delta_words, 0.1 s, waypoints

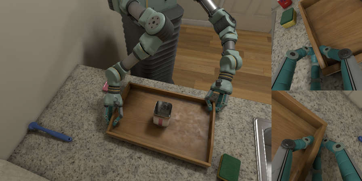R -181 696 297, -16 66 -74, -98 -1 20, 5, tips 0 -15 146, 2 6 145, -7 6 145. L 320 694 344, -37 53 -76, -92 -11 37, 5, tips 0 14 146, 7 -6 144, -3 -7 145. Camera 730, -7 82 57, 100 8 0

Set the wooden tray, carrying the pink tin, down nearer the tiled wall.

R up 15 ccw 1 tipright 1 open 33t500531479i469477464m534479466 L up 15 tipaway 0 open 31t500469479i468521468m532524465
